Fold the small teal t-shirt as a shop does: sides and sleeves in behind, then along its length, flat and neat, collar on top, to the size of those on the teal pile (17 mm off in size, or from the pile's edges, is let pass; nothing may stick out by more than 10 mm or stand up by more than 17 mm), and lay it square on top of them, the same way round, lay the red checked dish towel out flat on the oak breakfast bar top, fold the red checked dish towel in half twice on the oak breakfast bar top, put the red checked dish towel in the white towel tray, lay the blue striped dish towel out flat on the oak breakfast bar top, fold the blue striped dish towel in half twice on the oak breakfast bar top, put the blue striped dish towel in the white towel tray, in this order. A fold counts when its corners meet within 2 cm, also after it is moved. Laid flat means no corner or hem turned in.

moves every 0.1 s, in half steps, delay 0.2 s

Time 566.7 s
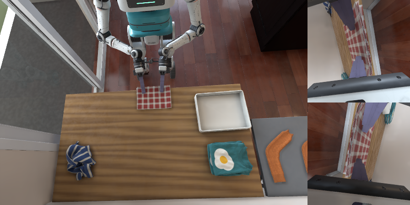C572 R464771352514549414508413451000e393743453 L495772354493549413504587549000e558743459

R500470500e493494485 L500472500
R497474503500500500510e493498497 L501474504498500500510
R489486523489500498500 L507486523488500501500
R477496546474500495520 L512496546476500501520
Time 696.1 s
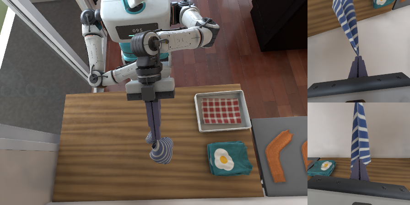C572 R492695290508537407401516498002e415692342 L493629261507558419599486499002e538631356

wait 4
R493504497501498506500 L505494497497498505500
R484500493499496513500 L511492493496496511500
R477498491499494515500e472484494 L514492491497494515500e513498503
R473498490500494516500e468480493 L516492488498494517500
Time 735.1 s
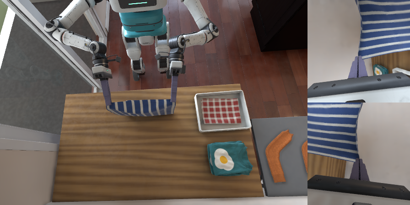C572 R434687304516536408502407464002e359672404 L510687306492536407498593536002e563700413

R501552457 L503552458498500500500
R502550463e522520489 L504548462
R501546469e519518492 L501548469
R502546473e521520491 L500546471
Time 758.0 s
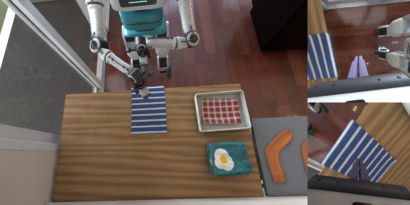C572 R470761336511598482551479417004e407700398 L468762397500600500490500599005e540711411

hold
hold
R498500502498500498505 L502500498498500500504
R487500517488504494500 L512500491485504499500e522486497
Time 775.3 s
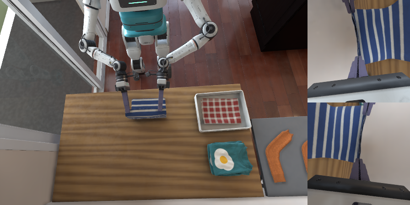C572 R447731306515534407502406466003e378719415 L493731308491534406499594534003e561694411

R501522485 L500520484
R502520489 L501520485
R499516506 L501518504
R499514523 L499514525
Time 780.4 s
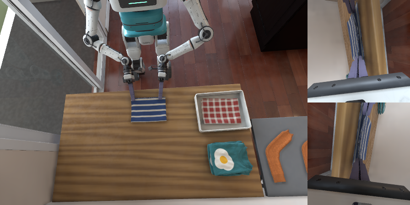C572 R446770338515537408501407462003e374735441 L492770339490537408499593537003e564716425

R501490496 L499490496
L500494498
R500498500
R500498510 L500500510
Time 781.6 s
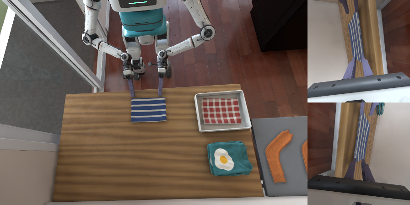C572 R446767346514539409502408461022e371735444 L492767347490539408500592539022e567714427

R506480525510496508500 L498482527511500493500
R503486516 L500488516
R501496506502500502500 L501496504502500498500
hold
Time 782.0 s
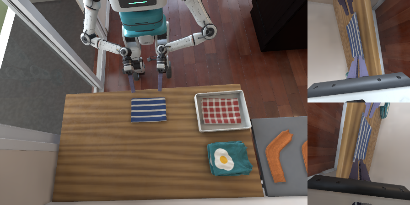C572 R447763351515545412507411456006e370734443 L492763352492545411504589545006e568713426

hold
hold
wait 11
R508498470502500500504 L495498470502498500504
R517498439506500501494 L491498441506498501494
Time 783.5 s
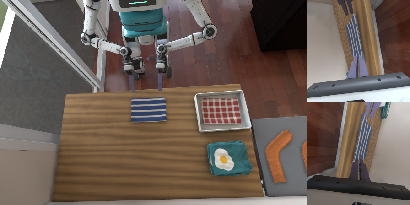C572 R447763351514546412508411455006e370734443 L492763353492546411504589545006e568712426

R521498428506500501500 L486498429508500500500e476480464
R522500434506500501500 L487500433506502499500e476480466
R519508447 L488506445
R515516458 L488516457
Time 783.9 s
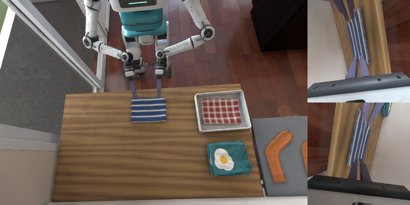C572 R451763339514549414508413452009e375733435 L489763340493549413504587549001e564710421

R515518464 L490520463
R513518468 L489520468
R508520480 L494520481
R502520491 L498520492
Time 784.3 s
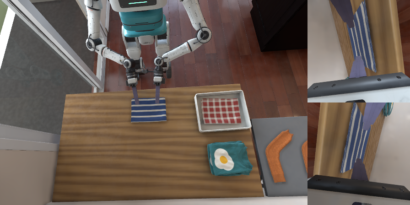C572 R454766329514550414508413451000e382733429 L487766330493550413505587549000e558710417

R502520500 L500520498
R500520500 L500520500
R500512500
R498504502 L500504502
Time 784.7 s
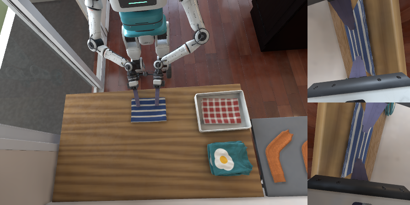C572 R455771327514550414508413451000e384733428 L486771328493550414505587549000e555712417

R499500515 L499500515
R498500527e488502509 L498500529
R499500533 L499500533
R499502533 L499500533
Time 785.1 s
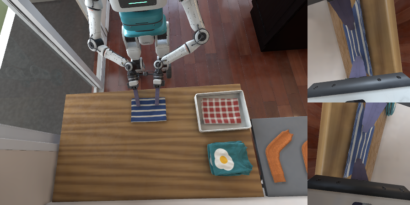C572 R455771329514550414508413451000e384734429 L486772331493550414505587550000e555713418

R497500533 L499500533e510500506
R497500533 L499500533
R499500533 L497500533
R499500533 L498502535
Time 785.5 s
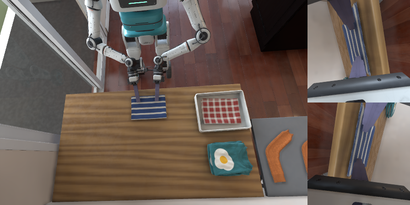C572 R455771337514550414508413451000e381735433 L486771338493550413505587549000e558714420

R497500533 L499500533
R499502533 L499500533
R499500533 L499500533
R499502531 L499500531
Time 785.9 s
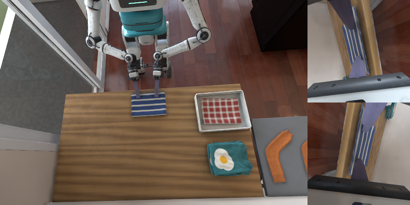C572 R454771344514550414508413451000e379736437 L486771346493550413505587549000e560715422

R500500518 L498500519
R499498506
R498490500 L500490500
R500478498 L500476500
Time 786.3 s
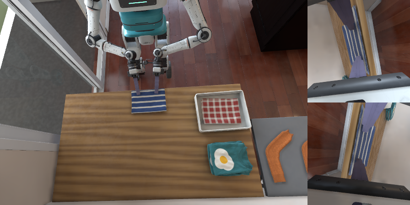C572 R454771349514550414508413451000e378737441 L485771351493550414505587549000e561716424

R500472498 L500470500e506484488
R499474504498500500510 L501474504498500500510
R488486527487500499500 L508486527488498501500
R479496554476500495520 L512498553476500501520
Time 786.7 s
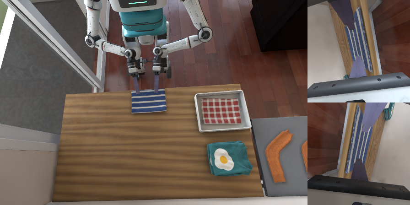C572 R454767349514550414508413451000e377737440 L485766351493549413505587549000e562715423

R476500567470500494500e462504570 L511502567470500503500
R474502565470500494510e466500567 L513502567470500503510
R473504563470500494500e471498564 L512502565470500503500
R477506561470500494509e479498554 L512506561470500503509
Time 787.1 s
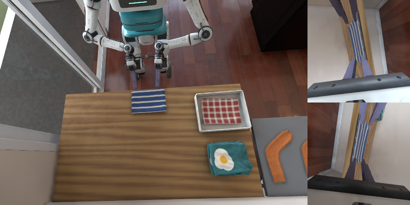C572 R449765361515533407505406467029e371737450 L488766363492533406503594533029e564719430

R483516535469502497500e498504529 L508518535470500503500
R489530507470502496508 L504532507470500503508
R492538493470500494500 L501538494470500503500
R492536493472498496500 L499536494474500502500
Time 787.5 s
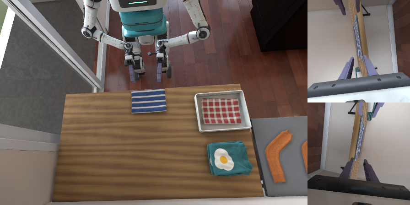C572 R445769371515511402502401489047e367737461 L490769373492511401501599511047e564726438

R498520498483498498500 L500522498484500500500
R500504498
L500500500
hold
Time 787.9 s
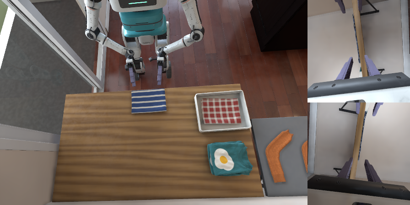C572 R444775370516494402499400506047e373740460 L490775372491494401500600494047e555732440

R500498500504500499487 L500498498504500499487
R504484501513502501500 L498484500514500499500
R508470500524502505473 L496468501524498499473e534472486
R511462502528500506500 L496462501528498498500
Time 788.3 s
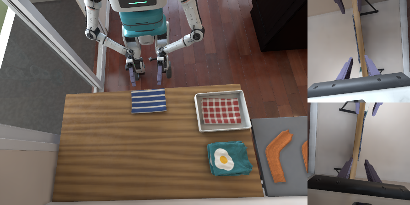C572 R444773370516499401500400501047e371740461 L490773372491499400500600499047e557731440

R512464497530498506471 L495464495528500498473
R517474467532500505500 L495474466530500497500
R521486438532500505491 L494486436533500499491
R524492423532500505500 L493494422533500499500e503458450
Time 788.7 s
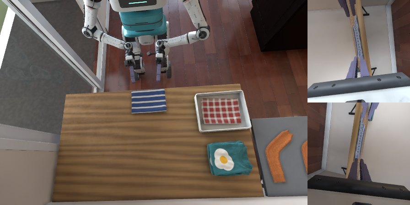C572 R447766367515522404504403478009e368738461 L489766369493522403502598522009e564724436

R524496425532500505500 L491494424532502497500
R521502440525498503500 L490500439524502499500
R516510453517498502500e521492448 L493510452516500500500
R511516459513500503500e521492456 L494514456512500499500
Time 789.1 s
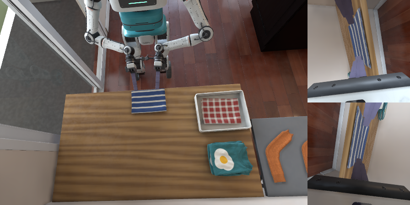C572 R452764353514542410506409459000e374738449 L487764354492542409504591541000e564717427

R512516462511500502500e523494464 L495514458510500500500
R507518476e514496480 L497518476
R502520491 L500520492502500500500
R500520498 L502522500
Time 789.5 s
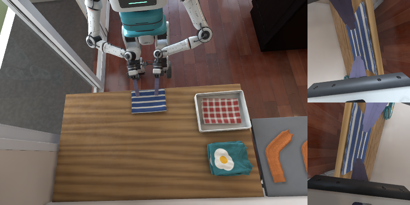C572 R454768344514550414508413451000e379737438 L486768345492550414504587549000e561714422

R500520500 L500520500
R500512500 L500512498
L500502500
R499502506 L499502506
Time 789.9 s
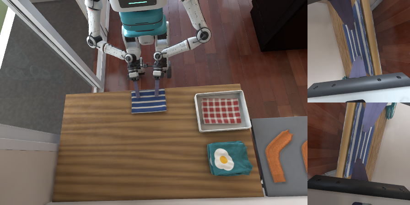C572 R454772343514550414508413451000e380737439 L486772345493550414504587550000e560715423

R499502513 L501502512
R500502516 L500502516
R500502518 L500502516
R500502516 L499502515
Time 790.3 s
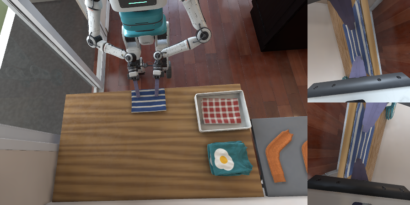C572 R454772345514550414508413451000e379737440 L486772347493550414504587550000e560716423

R500502516 L499502515
R500502516 L500502516
R499502515 L499502515
R500502508 L500502508
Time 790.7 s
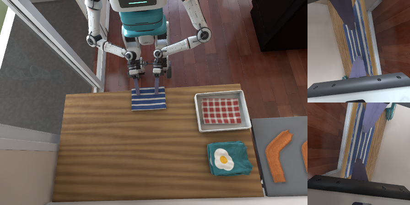C572 R454772349514550414508413451000e378738443 L486772350493550413504587549000e561717425

hold
hold
R500490500 L500490500
R500478500 L500478500
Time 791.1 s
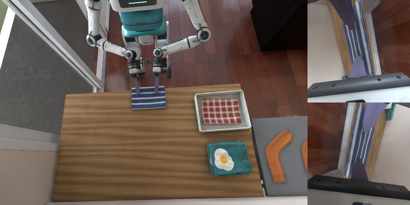C572 R454772350514550414508413451000e378738443 L485772351493550413504587549000e561717425

R500470498 L502470498
R497472505498500500510 L501472504498500500510e507488492
R487484525487500499500 L506484525488500501500
R478496550476500495520 L512496553476500501520
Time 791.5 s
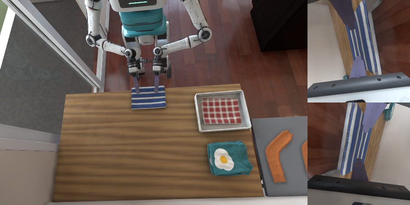C572 R454767351514550414508413451000e378738442 L486767351493550414504587550000e562716425

R475500563470500494500 L513500567470500503500
R475500563468502495510e468498569 L513500567470500503510
R475502561470502494500 L512500565470500503500
R475504555470500494509 L513504559469498501508e493530534
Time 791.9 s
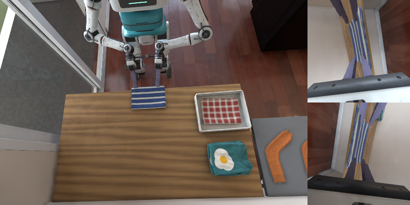C572 R449766362515533407505406467029e372739453 L488766363492534406503594534029e565720431

R483516533470500496500 L507518533469498501500e480530521
R489530507470500496508 L501532506470500503509e466532514
R492536493470500494500 L499538494470500503500e457534512
R494534493472500496500 L499536496474500502500e455532510
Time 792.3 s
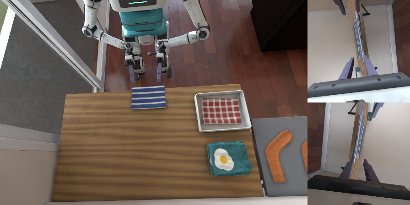C572 R445769371515511402502401489047e368738464 L490769373492511401501599511047e563726438

R497520497483500498500 L500522498484500502500
hold
hold
hold
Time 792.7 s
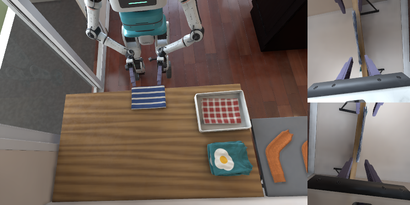C572 R444775370516495401499400505047e373741462 L490775372492494401499600494047e555732440

R500500480 L502500479
R501500461500500500497 L501500461500500500497
R503498456 L501498457
R502496465500500500496 L502494465
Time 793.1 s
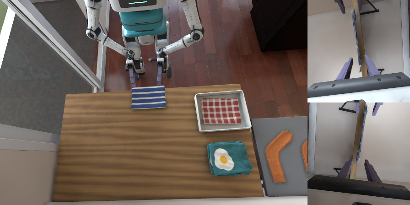C572 R444775366516495401499400505047e374741460 L490775368492495400500600495047e555732439

R500494484 L502492483502500500496
R500490498500500500496 L502492498
R498490502 L500492502500500500496
R500494500500500500496 L500492500
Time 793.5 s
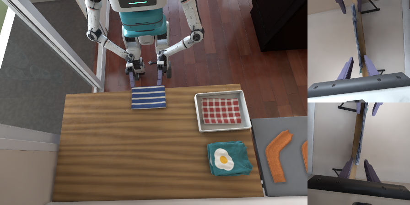C572 R444773361516494401499400506039e375741457 L491773363492495400500600495043e555731437

R502498498 L499496496500500500496
R501500494500500500496 L501500494
L499502496498500500496
R500500498500500500496
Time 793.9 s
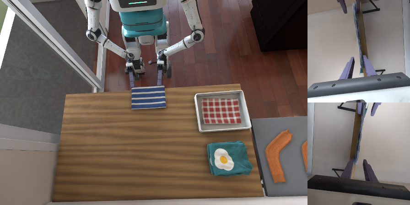C572 R444772361516495401499400505031e374741458 L490772363492495400500600495035e556730437

R500506500 L500506500500500500496
R500510500500500500496 L500510500
R500508500 L500508500500500500496
R500504500500500500496
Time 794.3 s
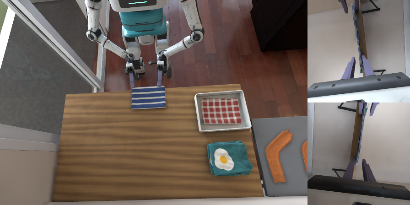C572 R444773361516495401499400505023e375741457 L490773363492495400500600495027e555731437

L500500500500500500496
R500500500500500500496
L500500500500500500496
R500500500500500500496
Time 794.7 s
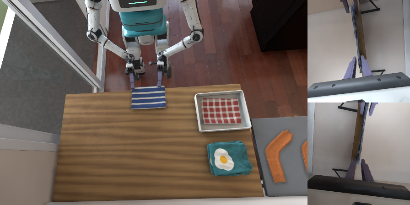C572 R444774361516495401499400505015e375741457 L490774363492494400500600494019e554731437

L500500500500500500496
R500500500500500500497
L500500500500500500497
R500500500500500500497
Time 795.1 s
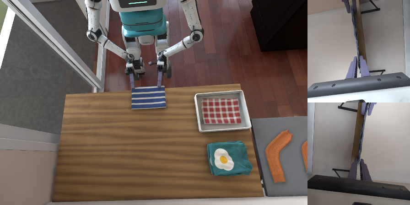C572 R444774361516494401499400505006e375741457 L490774363492494400500600494011e554731437

L500500500500500500497
hold
hold
R500486500504500499500 L500488500504500499500
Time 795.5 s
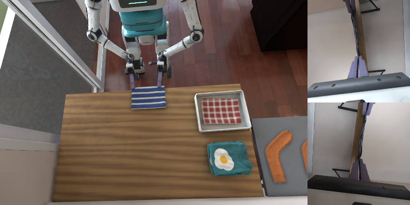C572 R444774361516495401499400505004e375741457 L490774363492494400500600495004e554731437

R500472502506500501505 L500474502506500499500e520482489
R500470502507500503500 L500468502506500499505
R500470500506500501500 L502470500506500501500
R498464492508500500500 L502464491508500500500
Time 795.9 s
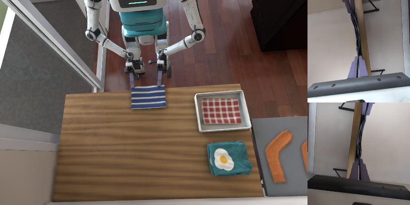C572 R444770361516498401500400502004e373740458 L490770363492498400500600498004e557729436

R501458487510500500500 L501458485510500500500
R501454485510500500500 L500454484511500502500
R500454484511500502500 L503454485511500502500
R502454483511500502500 L501456485512500499500
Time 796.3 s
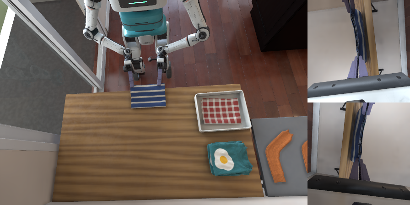C572 R445762359516505401500400495004e370739459 L491762361492505400500600505004e562725434

R502456483512500499500 L500456484512500499500e518470482
R502454481512500499500 L502452479510500500500e518468480
R503448477510500500500 L503448475511500502500e516468482
R503448475511500502500 L505448474511500502500e515468482
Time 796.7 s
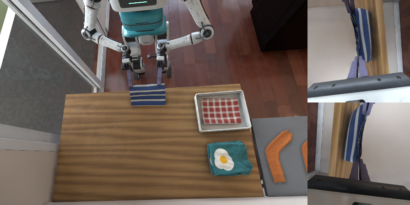C572 R445752355516514402500401486004e368737456 L491752357492514401500599514004e567719432

R502448473511500502500 L503448475510500500500e512466481
R502448473510500500500 L502448473510500500500e510466479
R503448477510500500500 L503446475510500500500
R504444489510500500500e505486456 L504442489508500500500
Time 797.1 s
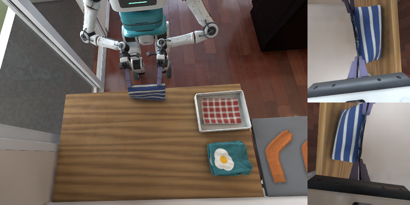C572 R445740349516522404501403478004e368735449 L491740351492522403499597522004e570711427

R504438501508500500500e505486460 L502438502506500501500
R502438508506500501500e512488462 L504438507506500501500
R502438508506500501500 L504438507508498500500
R504436507508500500500 L504436507508500500500
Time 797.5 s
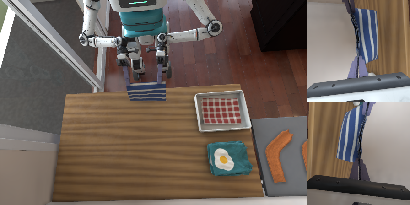C572 R446727348516529406501404471004e369732439 L492727350491529405499596529004e572704424

R504440507508502500500 L502440508506500501500
R503464503 L501464504
L500490500
L500500500500500500500
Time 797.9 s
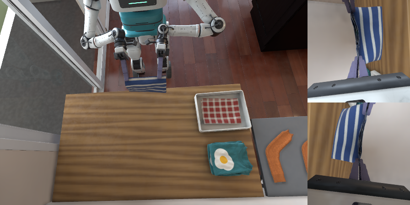C572 R447714350516534407501406466004e374730430 L493714351491533406499594534004e573697421

R500500500
hold
hold
hold
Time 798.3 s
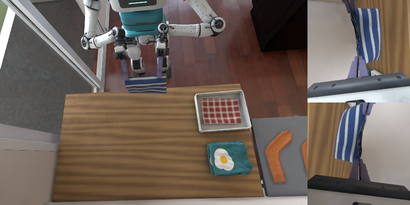C572 R447713349515534407501406466004e375730429 L493714351492534406499594534004e573697420

hold
hold
hold
hold
